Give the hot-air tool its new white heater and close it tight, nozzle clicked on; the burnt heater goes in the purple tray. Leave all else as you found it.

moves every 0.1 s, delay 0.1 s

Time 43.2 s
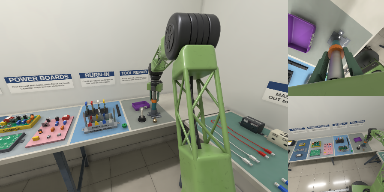C523 R521596452500600500594500466043e533494344 E490522

R499499499500457500500
R499499499500457500500
R499499499500457500500
R499499499500458500500
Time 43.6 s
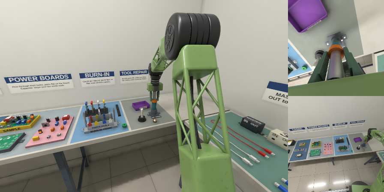C523 R521596452500600500596500527043e533494344 E490522

R499499499500458500500
R499499499500457500500
R499499499500457500500
R499499499500457500500
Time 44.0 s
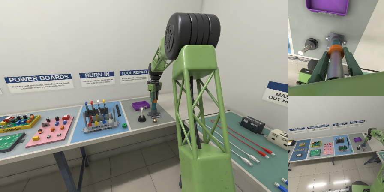C523 R521596452500600500563500578043e533494344 E490522

R499499499500457500500
R499499499500457500500
R499499499500458500500
R499499499500458500500
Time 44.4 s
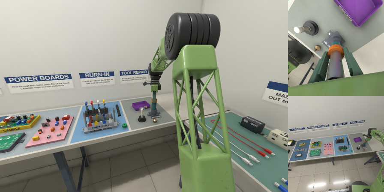C523 R521596452500600500506500600043e533494344 E490522

R499499499500457500500
R499499500500457500500
R499499500500457500500
R499499500500457500500
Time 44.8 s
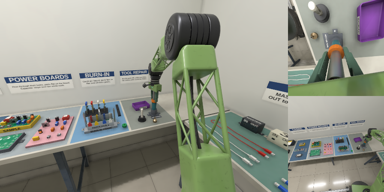C523 R521596452500600500447500585043e533494344 E490522

R499499500500457500500
R499499500500458500500
R499499500500458500500
R499499500500461500500
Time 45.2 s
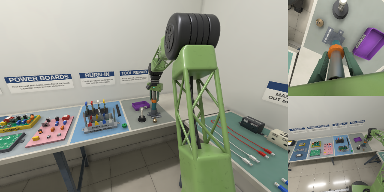C523 R521596452500600500408500539043e533494344 E490522

R499499500500476500500
R499499500500491500500
hold
hold
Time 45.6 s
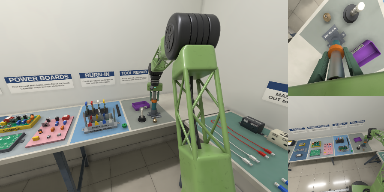C523 R521596452500600500401500511043e533494344 E490522

R499499500500499500510
R499499500500500500508
R499500500500500500500
hold
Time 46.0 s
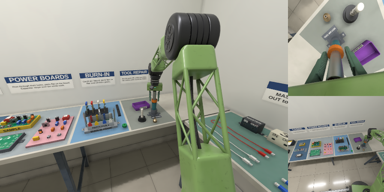C523 R520595452500600500401500511051e533494344 E490522

R500500500500503500500
R500499500500518500500
R500500500500533500500
R500500500500540500500
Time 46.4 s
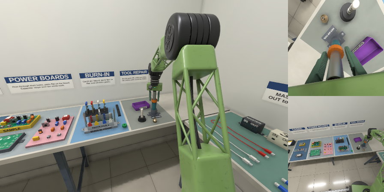C523 R520595452500600500404500528051e533494344 E490522

R500500500500541500500
R500500500500541500500
R500500500500541500500
R500500500500541500500
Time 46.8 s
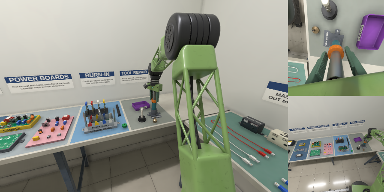C523 R520596452500600500437500577051e533494344 E490522

R500500500500540500500
R500500500500540500500
R500500500500541500500
R500500500500541500500
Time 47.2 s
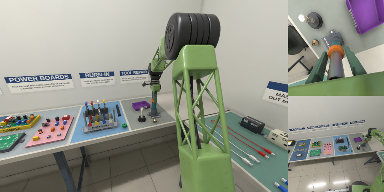C523 R520596452500600500492500600051e533494344 E490522

R500500500500541500500
R500500500500541500500
R500500500500541500500
R500500500500540500500
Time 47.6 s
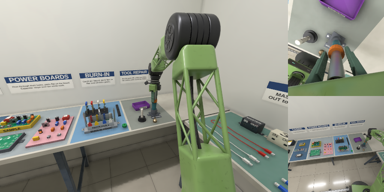C523 R520596452500600500550500587051e533494343 E490522

R500500500500540500500
R500500500500541500500
R500500500500541500500
R500500500500541500500
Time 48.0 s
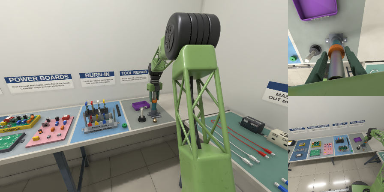C523 R520596452500600500590500543051e533494343 E490522

R500500500500541500500
R500500500500541500500
R500500500500540500500
R500500500500540500500
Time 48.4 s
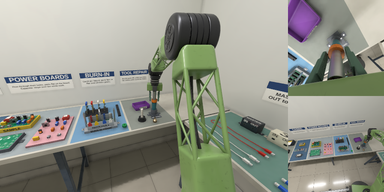C523 R520596452500600500599500484051e533494343 E490522

R500500500500541500500
R500500500500541500500
R500500500500541500500
R500500500500541500500
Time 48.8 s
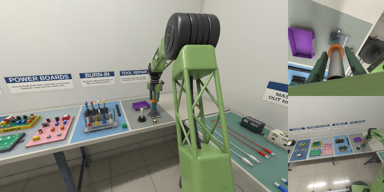C523 R520596452500600500572500431051e533494344 E490522

R500500500500541500500
R500500500500540500500
R500500500500540500500
R500500500500541500500
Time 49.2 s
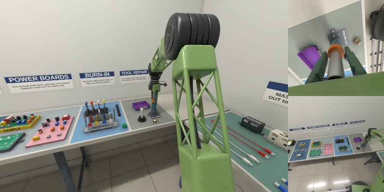C523 R520596452500600500520500402051e533494344 E490522

R500500500500541500500
R500500500501541500500
R500500500501541500500
R500500500500541500500
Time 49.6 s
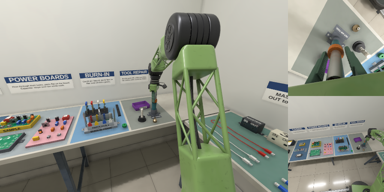C523 R520596452500600500461500408051e533494344 E490522

R500500500500540500500
R500500500500528500500
R500499500500512500500
R500500500500503500500
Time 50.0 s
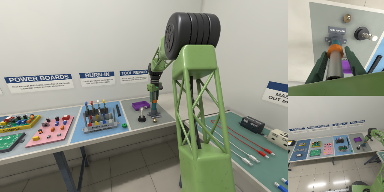C523 R520596452500600500423500436051e533494343 E490522

R500500500500500500460
R500500500500500500460
R500501500500500500460
R499500499500500500490
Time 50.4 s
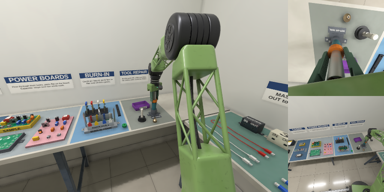C523 R520596452500600500422500437043e533494343 E490522

R499500499500500500490
R499500499500499500490
hold
R499500499500488500500
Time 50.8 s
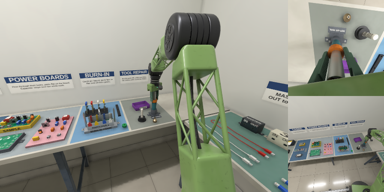C523 R520596452500600500422500437043e533494343 E490522

R499500499500471500500
R499500499500461500500
R499500499500458500500
R499500499500458500500
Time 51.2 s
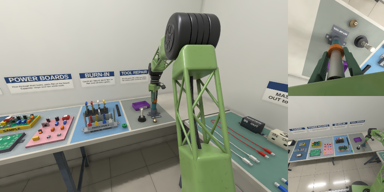C523 R520596452500600500454500411043e533494343 E490522

R499500499500458500500
R499500499500458500500
R499500499500458500500
R499500499500458500500
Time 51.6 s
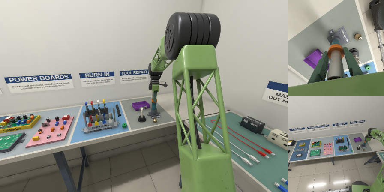C523 R520596452500600500514500401043e533494343 E490522

R499500499500458500500
R499500500500458500500
R499500500500458500500
R499500500500458500500
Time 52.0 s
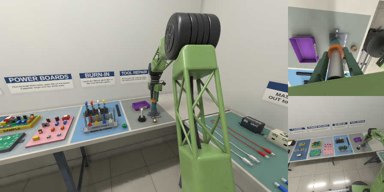C523 R520595452500600500568500427043e533494344 E490522

R499500500500458500500
R499500500500458500500
R499499500500457500500
R499499500500457500500
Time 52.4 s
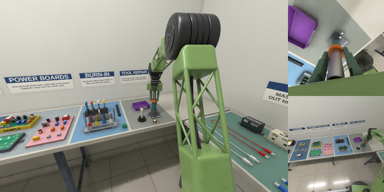C523 R521595452500600500598500479043e533494343 E490522

R499498500500458500500
R499498500500458500500
R499497500500458500500
R499497500500460500500
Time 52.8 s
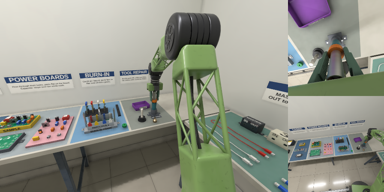C523 R521595452500600500592500539043e533494343 E490522

R499498500500473500500
hold
hold
hold
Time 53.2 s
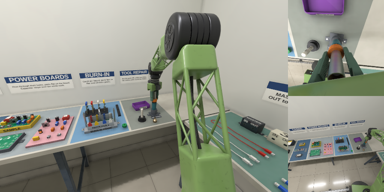C523 R520594452500600500576500565043e533493343 E490522

R500500500500500500510
R500500500500500500509
hold
hold
hold
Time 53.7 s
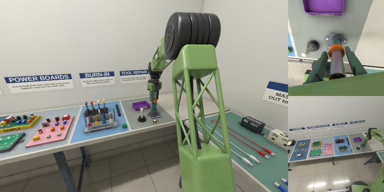C523 R520594452500600500576500565052e533493343 E490522

hold
R500499501503503501500
R500497501505507501500
R500493501507510502500
R499493502509512502500
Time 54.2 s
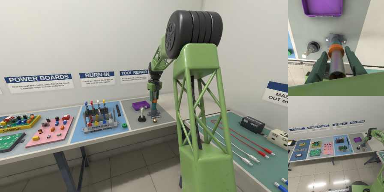C523 R520594452500600504579498562052e533492341 E490522

R500492502510514503500
R499492502510514503497
R500492502510514504500
R499492502510513504494
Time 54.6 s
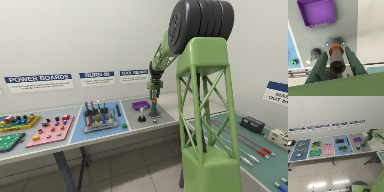C523 R520591453498598517589494545050e534489334 E490522

R500492502510513505500
R500491502510513505495
R500492502509512506500
R500492501508511506500
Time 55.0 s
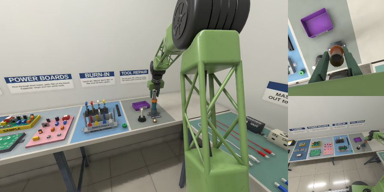C523 R520587454496595532597495525038e535486326 E490522

R500494502507509504500
R500496501505506503500
hold
hold
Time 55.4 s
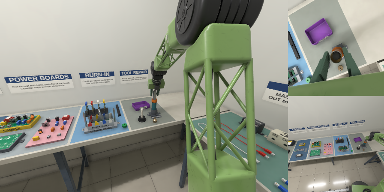C523 R520585454495591542599500512038e535484321 E490522

hold
R500500500500500500462
hold
hold
